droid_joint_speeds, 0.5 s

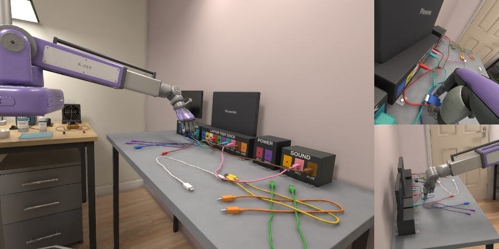R joints -16 79 157 -39 -76 111, 723 69 63, 21 3 -98, 14 -99 0, 0, tips 15 36 121, 16 64 122, 7 33 70, -8 28 65, -17 31 56. Torso joints 682. Base. Camera 355 -847 248, 35 93 -14, 94 -34 5

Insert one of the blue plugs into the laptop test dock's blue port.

[0.00, 0.00, 0.074, -0.01, -0.05, 0.02, 1.00, 0.000, 0.000, 0.000, 0.000, 0.000, 0.000, 0.000, 0.000, 0.000, 0.000, 0.000, 0.000, 0.000, 0.000, 0.000, 0.000, 0.000, 0.000, 0.000]
